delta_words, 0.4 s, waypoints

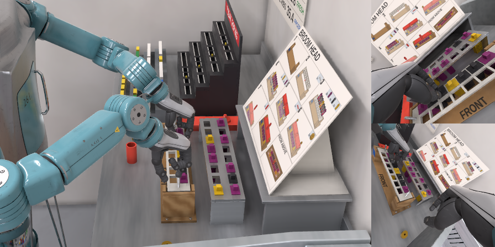R -20 696 922, 0 100 0, 88 0 48, 9, tips 15 30 124, 16 64 125, 6 44 74. L -1 785 1211, 2 100 -1, -100 2 -9, 1, tips 15 -35 124, 16 -57 126, 7 -45 63. Base. Camera 899, 1 52 85, 100 -2 0

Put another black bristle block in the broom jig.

R right 0 cw 1 open 1t500499500i500501500m501500499 L down 8 tipleft 1 close 1t501496498i501504498m500500500 B500500500
